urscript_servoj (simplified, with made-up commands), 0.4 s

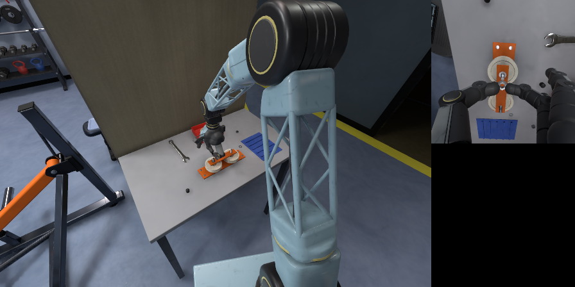R joints -4 26 8 111 -5 43 -10, 653 105 115, 0 -1 -100, 90 43 -1, 9, tips 0 -19 158, 30 95 176, 0 14 160, -30 95 176. Torso joints 482. Camera 22 191 788, 72 -11 -69, -15 -99 0
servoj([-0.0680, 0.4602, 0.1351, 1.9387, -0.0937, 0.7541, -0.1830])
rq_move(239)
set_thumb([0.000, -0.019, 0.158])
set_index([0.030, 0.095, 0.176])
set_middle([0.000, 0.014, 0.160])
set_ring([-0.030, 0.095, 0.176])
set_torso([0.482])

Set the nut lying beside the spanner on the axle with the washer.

servoj([-0.0720, 0.4897, 0.1305, 1.9481, -0.0999, 0.7150, -0.1778])
rq_move(255)
set_thumb([0.000, -0.013, 0.155])
set_index([0.030, 0.095, 0.177])
set_middle([0.000, 0.006, 0.156])
